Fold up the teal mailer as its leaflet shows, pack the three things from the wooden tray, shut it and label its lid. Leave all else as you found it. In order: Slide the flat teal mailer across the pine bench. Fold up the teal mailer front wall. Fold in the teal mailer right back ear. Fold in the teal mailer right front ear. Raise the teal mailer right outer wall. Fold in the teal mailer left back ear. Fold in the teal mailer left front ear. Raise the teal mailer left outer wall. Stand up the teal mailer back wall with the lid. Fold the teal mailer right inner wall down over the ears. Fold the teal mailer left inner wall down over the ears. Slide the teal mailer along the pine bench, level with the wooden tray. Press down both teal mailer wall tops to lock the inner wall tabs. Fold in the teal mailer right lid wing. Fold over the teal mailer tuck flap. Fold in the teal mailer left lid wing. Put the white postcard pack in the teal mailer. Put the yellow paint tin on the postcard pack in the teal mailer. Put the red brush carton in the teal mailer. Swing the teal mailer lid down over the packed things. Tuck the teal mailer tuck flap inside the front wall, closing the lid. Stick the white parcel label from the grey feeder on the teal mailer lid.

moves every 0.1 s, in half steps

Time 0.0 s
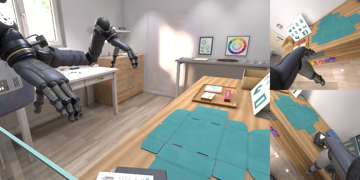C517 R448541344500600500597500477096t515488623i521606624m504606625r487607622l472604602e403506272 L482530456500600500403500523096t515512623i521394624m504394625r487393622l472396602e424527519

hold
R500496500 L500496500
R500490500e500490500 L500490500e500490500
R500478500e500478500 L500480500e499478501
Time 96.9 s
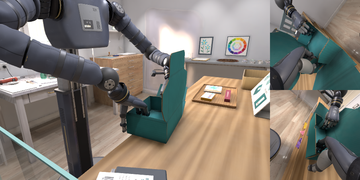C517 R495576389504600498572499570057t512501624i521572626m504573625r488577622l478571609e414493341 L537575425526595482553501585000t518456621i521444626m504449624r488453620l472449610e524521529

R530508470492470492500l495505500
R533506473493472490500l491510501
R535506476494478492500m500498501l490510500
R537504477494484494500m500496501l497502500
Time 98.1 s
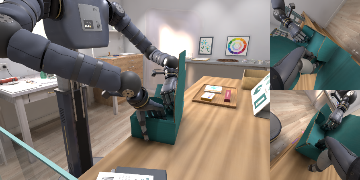C517 R510577379518598491546500589055t511501624i520571625m504571623r488577622l472576609e425496344 L538575425526595482553501585000t518456621i521444626m504449624r488454620l472449610e524521529

Ri502501502m499502503
Rt502511500m500499502r499492500l500493500
Rt504527501i500502500m500499501r498490501l498489501
Rt503527501i499502499m501500500r499484496l498490501
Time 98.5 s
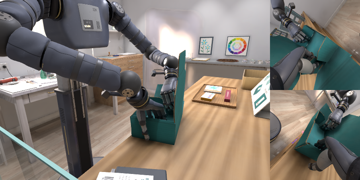C517 R511576378518598491546500589046t513512624i522573627m503572626r487571622l472570609e425495344 L538575425526595482553501585000t518456621i521444626m504449624r488454620l472449610e524521529

Rt504529498i499494499m501492500r500484495l499490500
Rt504529494i500490500m500491501r501484495l502491499
Rt505531491i500483496r501485494l503490499
Rt505534487i500483495r502485494l503491499
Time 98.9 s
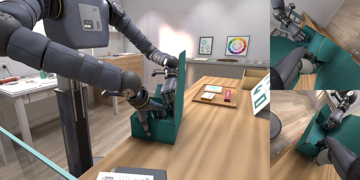C517 R510576378518598490546500589020t516532625i522565626m504567628r485565621l471562610e425495344 L538575425526595482553501585000t518456621i521444626m504449624r488454620l472449610e524521529

Rt505535486i499484494l504490498
Rt504535485i499484494l504490497
hold
Rl503491498
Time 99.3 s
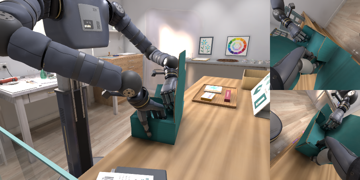C517 R511576378518598490545501589017t516532625i523562625m504565628r485562620l472560610e425495344 L538575425526595482553501585000t518456621i521444626m504449624r488454620l472449610e524521529

hold
hold
R494506500503496500500t501518494i498495499m501491496r502501501l501499499 L503538508506504503500
R486508503503492500500t503533486i497488496m501487494r502499501 L504536510506510503500
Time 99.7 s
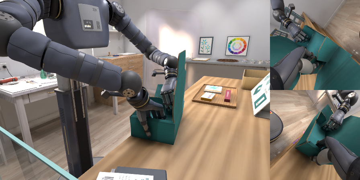C517 R510576378518598491542501591016t516533625i522563625m504564627r486563621l471560610e425495344 L538575425526595481554502584000t518456621i521443626m504449624r488454620l472449610e524521529

R480508506501498499500t505543477i497480492m501484493r502497500 L504534510507512501500
R477508511501506499500i499478491r501495499l501498499 L503532508507514501500
R480506514501512501500t504538479r501494498l501496499 L503530508506514503500
R483504517501514501500t504535481i500478491r501494498 L504528507506512503500
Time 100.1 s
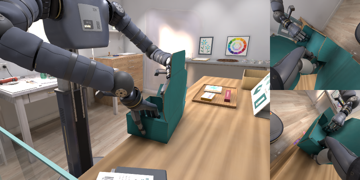C517 R505577381518598490546501589007t516540623i523561625m504562626r488561621l472560610e421495343 L538575426524595480562501578000t519456622i521443626m504449624r488454620l472449610e526520529

R483504517500514500500 L504528507506512503500
R484504516500512500500i497480491l501497499 L504526507504512501500
R490504510503508500500 L503526506504508501500
hold
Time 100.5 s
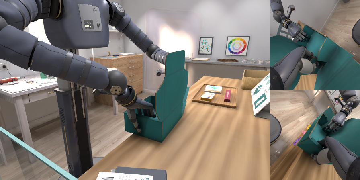C517 R502577383517598489553500585006t517540623i522561625m504561626r488561621l472560610e418494342 L538575426523595479567500574000t519456622i521443626m504449624r488454620l472449610e527519528

hold
hold
R503506500 L503520506t500484492i500512495m501505498r500501500
R503508500t503533482r500495498l502496499 L504516504t500501500i500501500m500501500r500501500
R503512500 L504510501t500501500i500499500m500499500r500499500l500498500
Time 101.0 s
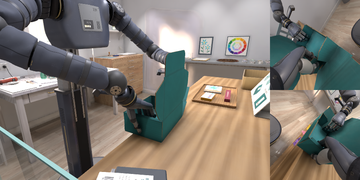C517 R502577383517598489552500585006t517540623i522561625m504561626r488561621l472559610e418494342 L538575426523595479567500574000t519457622i521443626m504449624r488454620l472449610e527519528

R503514500 L504504501t500502500i499497500m500497500r500497500l500497500
R503516500 L506492500t500502500i500496500m500496500r500495500l500495500
R501518499 L504478501t499509501i500492500m500490500r500490500l499490500
L500454506t497520502i500486500m500482501r500480501l500482500
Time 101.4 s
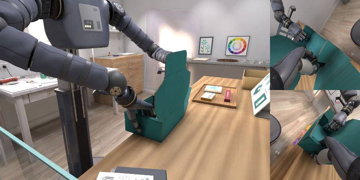C517 R502578383518598489552500585004t517541622i522560624m504560626r488560620l473558609e418494342 L538572427522596480567500574006t519462622i521438626m504444624r488449620l472444610e528518528

R500518500t504533481i498483493r500498500l500499499 L497434511t497525502i500481500m500480501r500471501l500478500
L497422514i500486499m500484500l500483500
L499424518t499510500m500490500l501488499
L503442525501490504500l501493499
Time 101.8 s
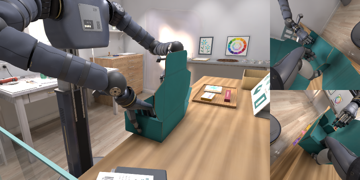C517 R502578383518598490552500585003t517542622i522560624m504560626r487560621l472559609e417494342 L537556430522595480567499574049t516485624i521420625m504422625r488420621l472421610e531513533

L507464533500480508500t499501500
L511482540500474511500
L514494545499470513500m500499500
L514500548499466513500
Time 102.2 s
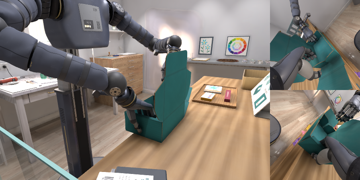C517 R502578383518598490553499585003t517542622i522560624m504560626r487560621l472559609e417494342 L539551439519597484552504585052t515487624i521420625m504420625r488420621l473417609e529509543

L515502550500466514500
L517500548501466513500
L517500548500466511500
L514500548499466513500
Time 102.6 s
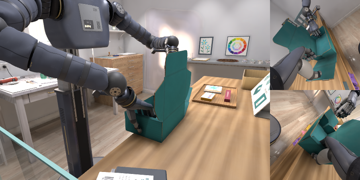C517 R502578383518598490553499585003t517542622i522560624m504560626r487560621l472559609e417494342 L541550450513598488528508596052t515487624i521420625m504420625r488420621l473417609e525504555

L514500548499466513500
L517498548501466513500
L515500550501466513500
L515502550499466513500
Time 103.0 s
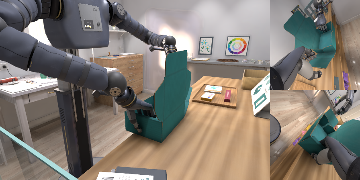C517 R502578383518598490553499585003t517542622i522560624m504560626r487560621l472559609e417494342 L544550461507599490501510599052t515487624i521420625m504420625r488420621l473417609e521496565

L516502547499466513500
L517508545501466510500
L518516541504466507500
L517524537504466504500
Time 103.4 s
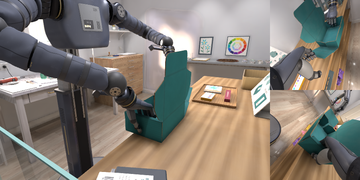C517 R502578383518598490553499585003t517542622i522560624m504560626r487560621l472559609e417494342 L546551471502600491475509596052t515487624i521420625m504420625r488420621l473417609e518487573

L517526531504466501500
L511518517504478501500
hold
L503502500
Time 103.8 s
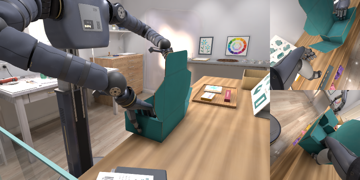C517 R502578383518598490553499585003t517542622i522560624m504560626r487560621l472559609e417494342 L548555476502600494460507591052t515487624i521420625m504420625r488420621l473417609e517486574

hold
L504506496500502500500
L509524475499506499500
L510538453496508499500
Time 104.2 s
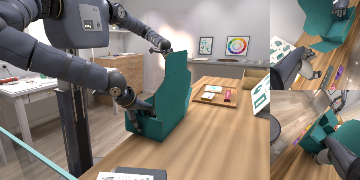C517 R502578383518598490553499585003t517542622i522560624m504560626r487560621l472559609e417494342 L549557474502600493462507592052t515487624i521420625m504420625r488420621l473417609e517489573

L499520448497508500500
L483496452497506500500
L475484452492512497500
L473484450484522496500
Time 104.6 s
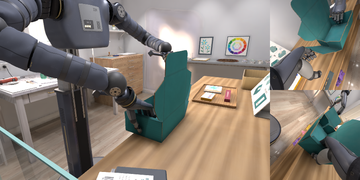C517 R502578383518598490553499585003t517542622i522560624m504560626r487560621l472559609e417494342 L546557463503599489468511594052t515487624i520420625m504420625r488420621l473417609e517499567

L475486449482528496500
L477492449479530496500i501499501
L479500453477532497500
L483506458477532500500
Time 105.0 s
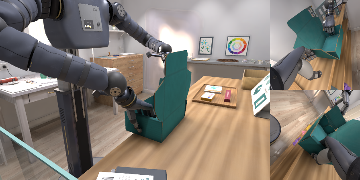C517 R502578383518598490553499585003t517542622i522560624m504560626r487560621l472559609e417494342 L540555452502596474490526596052t515487624i521419626m504419625r488420621l473417609e519502564

L487508459477530500500
L489510460477530500500i500501500
L489512460479532501500
L487514459480532503500
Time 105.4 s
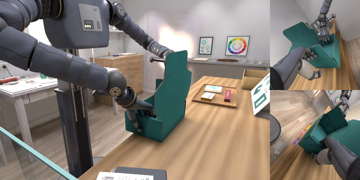C517 R502578383518598490553499585003t517542622i522560624m504560626r487560621l472559609e417494342 L536557443493591459512542590052t515487624i521420626m504419625r488420621l473417609e520508557

L487516456482532504500i500499499
L487520453484532504500
L487524450490532501500i501495500
L487530450499530499500i501492501
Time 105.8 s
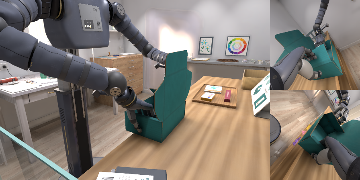C517 R502578383518598489553500585003t517542622i522560624m504560626r487560621l472559609e417494342 L533560434480585451531553579050t515487624i521424624m504419625r488420621l473417609e519520544

L493528459514524494500i501492501
L501524470525518489500
L509520480530514484500i499500500
L511520483533512482500i499502500
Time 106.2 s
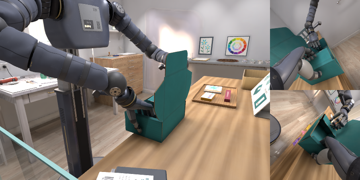C517 R502578383518598489553499585003t517542622i522560624m504560626r487560621l472559609e417494342 L532565427480592467546539580054t515488624i522417625m504420625r488420621l473417609e526519532

L513522482534510480500t500496500r500504500l500505500
L514526483533506479500t500491499i500503500m500502500
L513530487530504482500e524480459
L513532493524504484500i500503500m500503500
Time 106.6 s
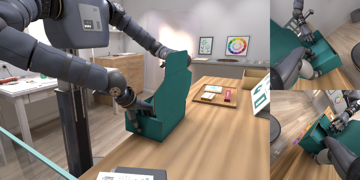C517 R502578383518598490553499585003t517542622i522560624m504560626r487560621l472559609e417494342 L535570425493599490555512583050t516485624i521420625m504420625r488423621l473421609e532514523

L508522494514502492500m500503500r500502500l500502500
Lt499497500
Lt499498501r500502500
Lt499499501i500499500
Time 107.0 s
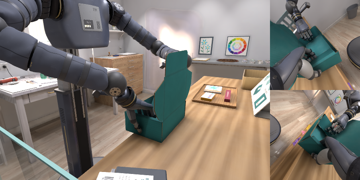C517 R502578383518598490553499585003t517542622i522560624m504560626r487560621l472559609e417494342 L536572425497600497556504583047t515483624i521422625m504422625r488425621l473423609e533514520

L504504499t500496500i500501500m500502500
L506508500497500494500t500491499i500504500m500503500
L507512501496500490500t500490498i500505499m500504500r500502500l500502500
L508514503494500489500t500489499i500505500m500504500r500503500
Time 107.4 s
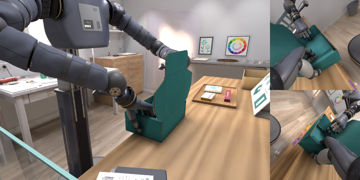C517 R502578383518598490553499585003t517542622i522560624m504560626r487560621l472559609e417494342 L536573425502600495556503583041t516480624i521424625m504424625r488426621l473424609e533514521

L511516503493498487500t500489498i500506499m500505499l500503500
L511518503494498486500t500489498i500507499m500505499r500503500
L508516503496500487500t500489498i500507499m500506499r500503500l500503500
L508514503494500489500t500490498i499507499m500505500l500503500
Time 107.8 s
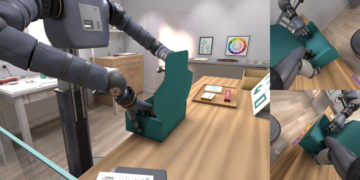C517 R502578383518598490553499585003t517543622i522560624m504560626r487560621l472559609e418494342 L538576426512599491556500583028t516472623i521430624m504430624r488430621l472427609e532514524

L508512503494500489500t500490498i499506499m500504500r500502500
L507510501t500489498i500507499m500504500r500503500l500503500
L507510501499500496500t501489498i500506499m500504499r500503500l500503500
L507508501t501489498i500507499m500503500r500503500l500503500
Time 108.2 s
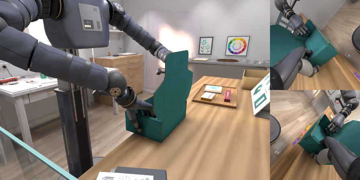C517 R502578383518598490553499585003t517543622i522560624m504560626r487560621l472559609e418494342 L540577427518598490556499583016t516466622i521435624m504434624r488433621l472431609e531515526

L506506500t501488497i500507499m500503500r500503500l500503500
L506506500t501488497i500507499m500504500r500503500l500503500
L506506500t501487496i500507498m500504499r500504500l500504500
L504506499t501487495i499507498m500504499l500504500
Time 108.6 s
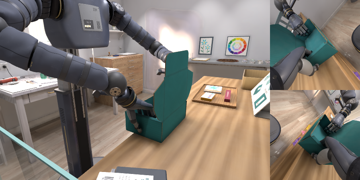C517 R502578383518598490553499585003t517543622i522560624m504560626r487560621l472559609e418494342 L540577428518598490556499583006t516461621i521441623m504439623r488437621l472435609e531514526

L503508497t501487495i499507498m500504499r500503500
L503508497t501486495i499508498m500504499l500502500
L503508497t501486495i500509497m500504499r500502500
L504510499t502484494i500510497m500505499l500502500
Lt502482493i500511497m500506499r500503500
L504512499t502481492i499511496m500506498r500504499
L504514499t502479491i499513495m500507497l500502500
Lt502478491i499513495m500508497r500505498
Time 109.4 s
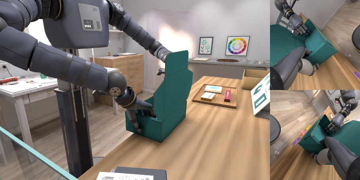C517 R502578383518598490553499585003t517543622i522561625m504560626r487560621l472559609e418494342 L540578428518598489556499583004t516460622i521442624m504441624r488440621l472440609e531515527

L506516500t502477490i499513495
Lt503476489i499514495m501508497l501501500
Lt503475488m501508496l501502500
hold
Lt503473487i500515494m501509496r501505498
hold
Lt504472486i500516493m500510496
R500516500t502525488i499486495m500491496l501499500 Lt504471485
R501514501t501509497i499495499m500497499r500499500
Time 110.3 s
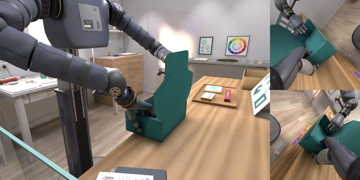C517 R502578383518598490553499585003t517543622i522561625m504560626r487560621l472559609e418494342 L540578428518598489556499583003t516460622i521442624m504441624r488441621l472441609e531515527

R503510500t500499500i500501500m500501500r500501500l500501500
R504508499t500498500i500502500m501502500r500502500l500502500
R507506499t500498500i501503500m500503500r500503500l500503500
R511504494499502501500l500503500
